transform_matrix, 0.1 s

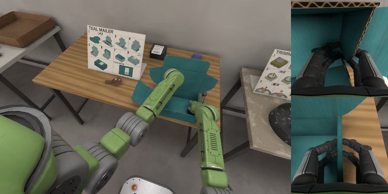R 626 -123 813, 70 4 -71, 6 -100 0, 6, tips 19 -9 143, 18 12 144, -18 12 144, -18 -10 143. L 591 103 796, 8 25 -96, 2 97 25, 0, tips 18 9 147, 18 -4 144, -18 -3 144, -18 10 147. Base. Camera 98 23 1500, 57 19 -80, 31 -95 0
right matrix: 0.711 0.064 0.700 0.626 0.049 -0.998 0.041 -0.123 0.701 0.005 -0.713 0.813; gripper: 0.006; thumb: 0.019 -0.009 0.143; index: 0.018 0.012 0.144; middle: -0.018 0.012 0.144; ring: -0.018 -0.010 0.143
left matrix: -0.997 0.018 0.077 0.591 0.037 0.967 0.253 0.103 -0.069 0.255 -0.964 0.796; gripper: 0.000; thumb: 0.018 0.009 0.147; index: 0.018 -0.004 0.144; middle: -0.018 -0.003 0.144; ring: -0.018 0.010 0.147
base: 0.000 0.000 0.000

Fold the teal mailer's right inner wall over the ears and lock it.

right matrix: 0.697 0.054 0.715 0.624 0.048 -0.998 0.029 -0.124 0.715 0.014 -0.699 0.799; gripper: 0.008; thumb: 0.019 -0.010 0.143; index: 0.018 0.014 0.144; middle: -0.018 0.015 0.144; ring: -0.018 -0.008 0.143
left matrix: -0.997 0.025 0.072 0.591 0.042 0.966 0.256 0.105 -0.063 0.258 -0.964 0.787; thumb: 0.018 -0.007 0.139; index: 0.018 0.013 0.135; middle: -0.018 0.014 0.135; ring: -0.018 -0.015 0.134
